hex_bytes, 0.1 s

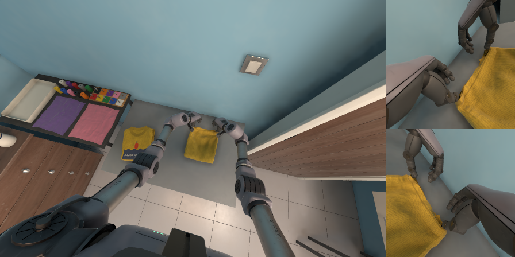R 163 865 342, -11 99 -1, -30 -2 95, 29, tips 15 25 125, 22 69 126, 5 69 125, -13 69 122, -33 70 110. L 24 864 374, 9 99 -5, -68 2 -73, 29, tips 15 -24 124, 22 -69 125, 5 -69 125, -13 -69 121, -33 -70 110. Base. Camera 915, 0 93 36, 100 0 0

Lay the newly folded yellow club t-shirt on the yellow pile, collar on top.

7E47F57C1800800800B138008008008008008008008008008008008008008008007E98097C0800800800B13800800800800800800800800800800800800800800800800800800
